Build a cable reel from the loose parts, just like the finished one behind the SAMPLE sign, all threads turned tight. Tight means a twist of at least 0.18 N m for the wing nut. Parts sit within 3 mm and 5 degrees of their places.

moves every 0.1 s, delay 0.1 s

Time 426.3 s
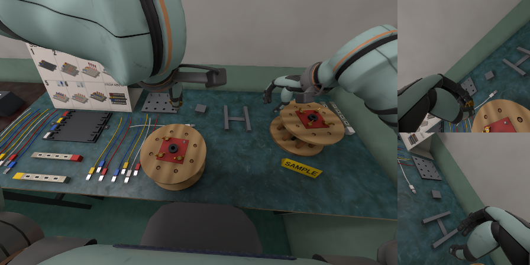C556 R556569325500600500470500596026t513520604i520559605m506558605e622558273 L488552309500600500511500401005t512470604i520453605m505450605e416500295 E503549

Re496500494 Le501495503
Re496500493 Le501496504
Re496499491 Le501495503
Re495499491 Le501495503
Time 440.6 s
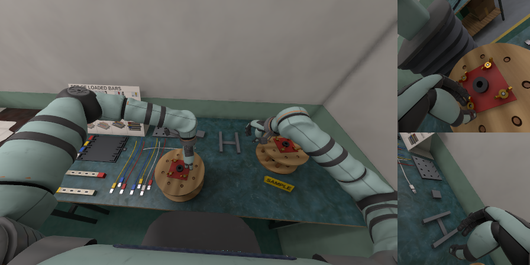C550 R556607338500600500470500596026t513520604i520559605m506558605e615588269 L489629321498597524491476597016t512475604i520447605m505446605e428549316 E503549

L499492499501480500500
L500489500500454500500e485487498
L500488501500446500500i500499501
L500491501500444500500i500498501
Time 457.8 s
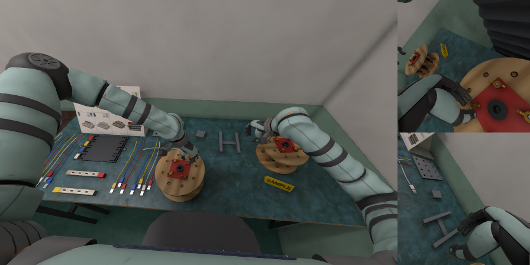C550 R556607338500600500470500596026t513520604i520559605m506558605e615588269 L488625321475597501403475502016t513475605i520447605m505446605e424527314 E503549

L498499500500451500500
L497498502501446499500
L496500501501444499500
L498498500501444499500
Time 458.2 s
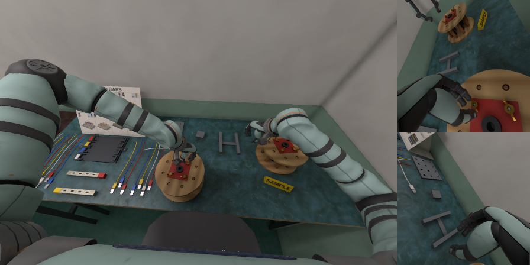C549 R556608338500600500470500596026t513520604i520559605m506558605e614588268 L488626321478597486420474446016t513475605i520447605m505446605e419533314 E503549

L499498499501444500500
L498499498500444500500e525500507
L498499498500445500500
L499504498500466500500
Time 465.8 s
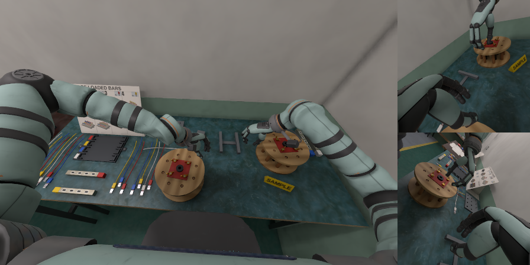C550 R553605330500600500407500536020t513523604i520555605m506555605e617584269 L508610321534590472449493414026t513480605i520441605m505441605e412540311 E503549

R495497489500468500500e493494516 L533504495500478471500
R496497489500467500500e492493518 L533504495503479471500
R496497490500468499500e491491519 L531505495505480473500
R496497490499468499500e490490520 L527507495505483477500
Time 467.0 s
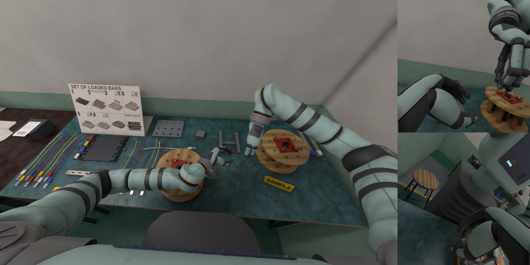C550 R548603318500600500457500410020t513523604i520555605m506555605e607569291 L534617320589545507500516401026t513480605i520441605m505441605e421603287 E503549

R498501493500480500500e493481511
R498504495500489500500e495491506
R499505497500495500500e497498503
hold
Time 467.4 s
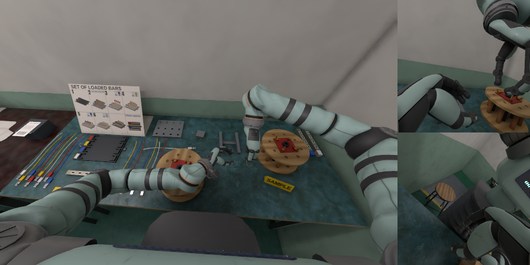C550 R547604315500600500485500401020t513523604i520555605m506555605e604561296 L534617320589545507500516401026t513480605i520441605m505441605e421603287 E503549

hold
hold
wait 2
R498498499
hold
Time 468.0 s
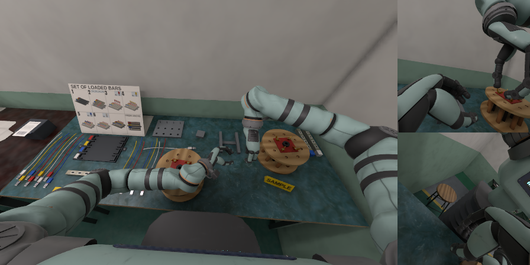C550 R547605315500600500488500401020t513523604i520555605m506555605e604561296 L534617320589545507500516401026t513480605i520441605m505441605e421603287 E503549

hold
R499499498
B499504500
B498514499
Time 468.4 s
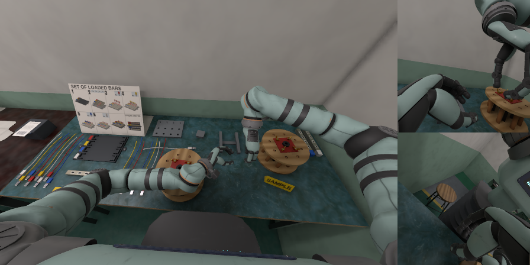C550 R546605315500600500487500401020t513523604i520555605m506555605e604561296 L534617320589545507500516401026t513480605i520441605m505441605e421603287 E503549

L498498499500500500500 B497526499
B495536499
B494546499
L494498498 B493554498
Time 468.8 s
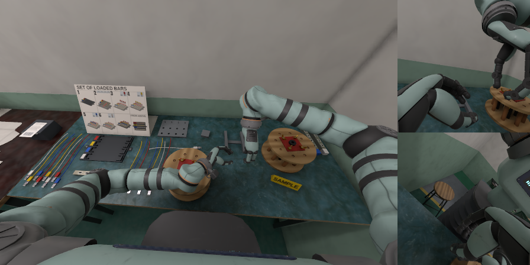C550 R545605315499600500487500401020t513523604i520555605m506555605e604561296 L532617320589546507500516401026t513480605i520441605m505441605e421603287 E503549

B492559497
B491562498
B491564498
B492563498
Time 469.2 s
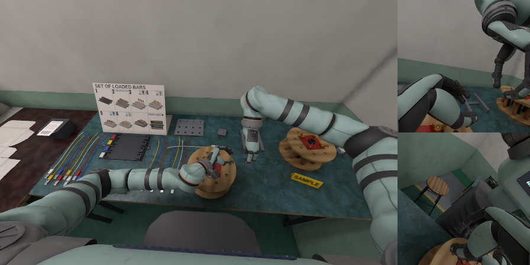C550 R546605315500600500487500401020t513523604i520555605m506555605e608561296 L534617320589545507500516401026t513480605i520441605m505441605e425603288 E503549

B492560498
B493555498
B494547498
B495539498
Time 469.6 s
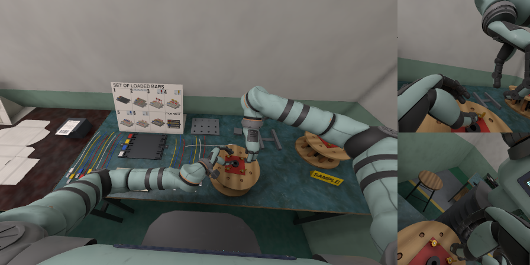C550 R547605315500600500487500401020t513523604i520555605m506555605e608561296 L534617320589545507500516401026t513480605i520441605m505441605e426603288 E503549

B496529499
B497518500
hold
hold
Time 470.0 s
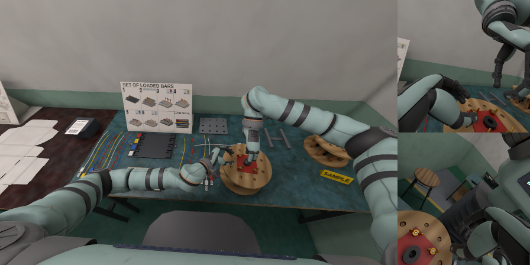C550 R547605315500600500487500401020t513523604i520555605m506555605e607561296 L535617320589545507500516401026t513480605i520441605m505441605e424603288 E503549

hold
hold
hold
hold
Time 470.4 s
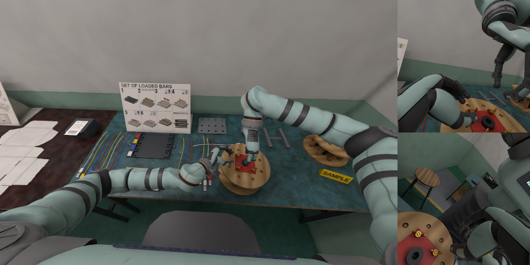C550 R546605315499600500487500401020t513523604i520555605m506555605e603561296 L533617320589546507500516401026t513480605i520441605m505441605e420603287 E503549

hold
hold
hold
R501500499 L501500499
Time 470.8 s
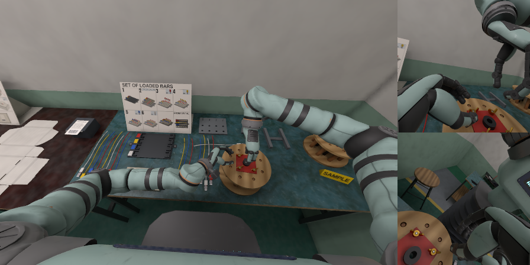C550 R546605315500600500487500401020t513523604i520555605m506555605e604561296 L534617320589545507500516401026t513480605i520441605m505441605e422603287 E503549

R500507499 L499507499t500502500i500498500m500498500e500507492
R499516499 L498515500e501512484
R498529500 L498518500e502511485
R499538500 L499516499e502508490
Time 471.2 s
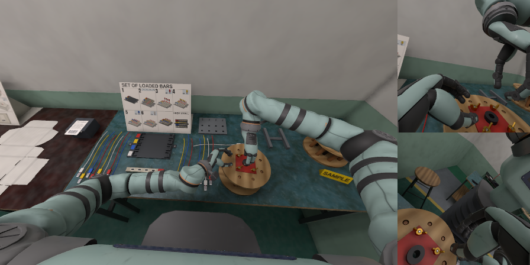C550 R546611315500600500488500401020t513523604i520555605m506555605e603564295 L533622320589546507500516401029t512481605i520440605m505440605e421606284 E503549

R499534500 L499510499e501504496
R500522500
R500510499
hold
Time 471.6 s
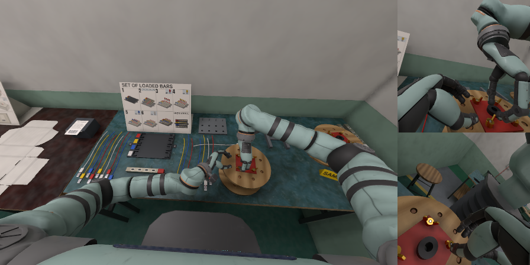C550 R546624315500600500487500401020t513523604i520555605m506555605e601575293 L533626320589545507500516401030t512482605i520440605m505439605e422608281 E503549

hold
hold
L499503499
L499509500
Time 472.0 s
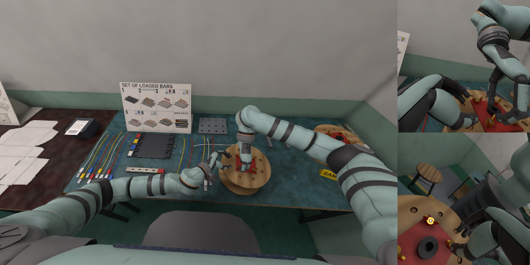C550 R546624315500600500487500401020t513523604i520555605m506555605e601575293 L533626320589545507500516401030t512482605i520440605m505439605e422608281 E503549

L499511500500499500500
L499511500
L499509499
L499506499
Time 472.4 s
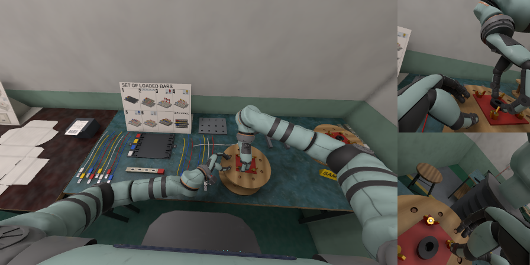C550 R546624315500600500487500401020t513523604i520555605m506555605e601575293 L533631320589546508501516401030t512482605i520439605m505439605e422610278 E503549

L499503499
L499502500500500500500
L500501500
Lt497502500
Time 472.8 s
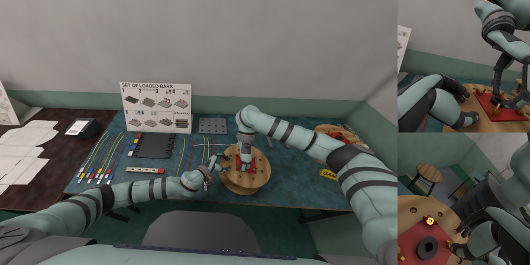C550 R546624315500600500487500401020t513523604i520555605m506555605e601575293 L533632320589545508500516401029t515481605i520439605m506439605e423610278 E503549

L500501500t496502500
L500503500
L500504500t495502500
L500505500
Lt494503500
L500505500t493503500m498501500
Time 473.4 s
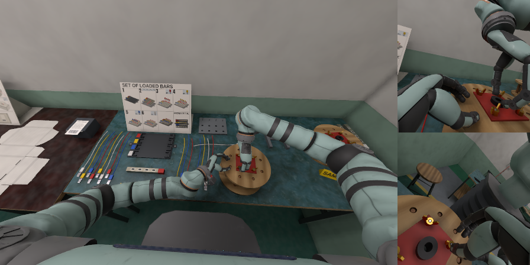C549 R546624316500600500487500401020t513523604i520555605m506555605e601575294 L533632321589544508500516401029t516481604i520439605m507439605e423611278 E503549

hold
Lt492504500m497501500
Lt491504500
Lt491505500
Lt490505500m497502500
L500506500m497502500
R500502502500502500500 Lt490505500
R500506503500504500500 Lt489506499m497502500
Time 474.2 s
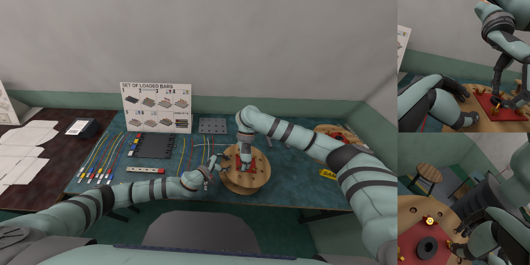C549 R546624316500600500487500401020t513523604i520555605m506555605e601575294 L533632321589544508500517401029t515481604i520439605m506439605e423611278 E503549

R500509502500504500500
R500510501 Lt488506499
R500509501500501500500 Lt488506500
R499508500 Lm497502500
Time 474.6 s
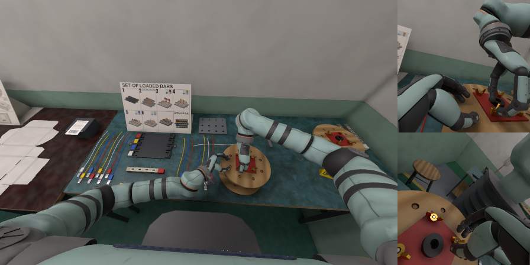C549 R546629317500600500483500402020t513523604i520555605m506555605e600578293 L533632321589544508501517401029t514481604i520439605m505439605e423611278 E503549

R499504500 Lt488506500
Lt487507500
Lm497503500
hold
Lt487507499
Lt486508499m498503500
R501499501
L499506500
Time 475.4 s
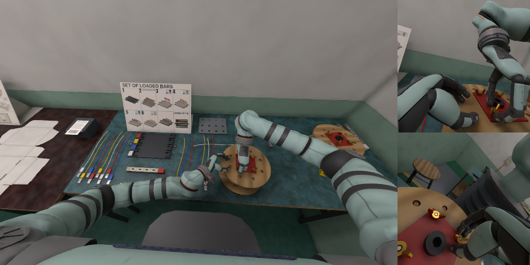C549 R546631317500600500482500402020t513523604i520555605m506555605e599580292 L533632321589544508500517401029t514481604i520440605m505439605e423611278 E503549

R500499501
Lt486508499
hold
Lt485508498m499502500
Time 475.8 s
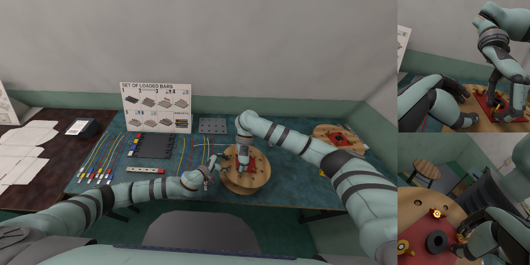C549 R546631317500600500482500402020t513523604i520555605m506555605e599580292 L533632321589544508501516401029t514482605i520439605m505440605e423611278 E503549

Rt500504500i500496500m500496500
hold
Rt500504500i500496500m500498500
Rt500504500i500496500m500501500
Rt500504500i500496500 Lt484507499
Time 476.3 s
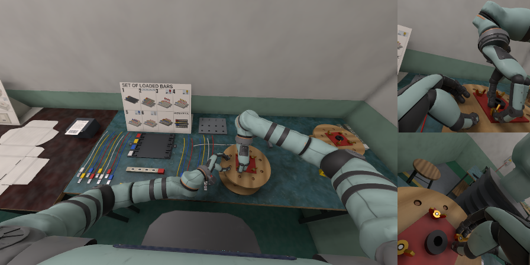C549 R546631317500600500482500402014t513526604i520551605m506554605e599580292 L533632321589544508501516401030t514482604i520439605m505440605e423611278 E503549

Ri500496500
Rt499504500i500495500
Rt499504500i500501500
Ri500501500 Lt483508498m499501500
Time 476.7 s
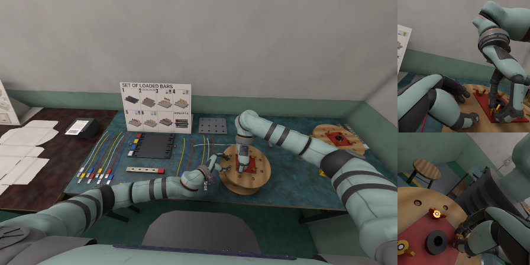C549 R546631317500600500482500402009t513530604i520549606m506555605e599580292 L533632321589544508501516401030t514482604i520439605m505440605e423611278 E503549

Rt500500499i499497500m500499500
Rt501504499i499494499m499497499
Rt501503499
R500499500500502500500t501504499 Lt482508498
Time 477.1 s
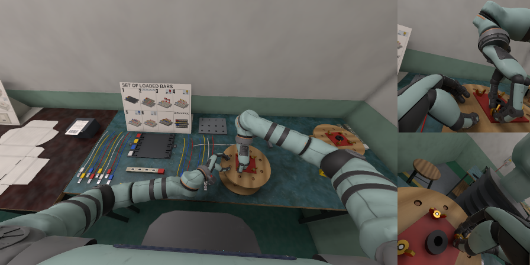C550 R546631317500600500482500402007t513531604i520548606m505554605e599580292 L533632321589544508501516401030t514482604i520440605m505440605e423611278 E503549

R500499500500507500500t500505498i499496498m500497499
R499499499500514500500t500506498i499496498
R499499499500522500500
R499498499500528500500i499496499m500496499 Lt481508498
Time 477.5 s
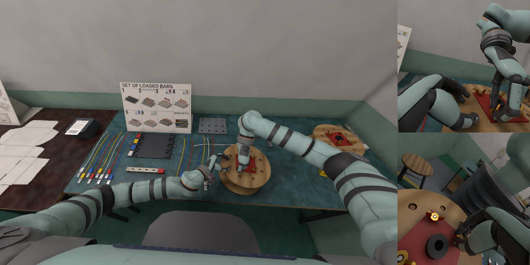C550 R546631317500600500471500404005t513532604i520546605m505554605e601581291 L533632321589544508501516401030t514482604i520439605m505440605e423611278 E503549

R499498498500530500500t501507498e514511480
R498499499500531501500t502508497m500494498 Lm500500501
R498499499500533501500t504510497m499493497
R497499499500532500500m499493497
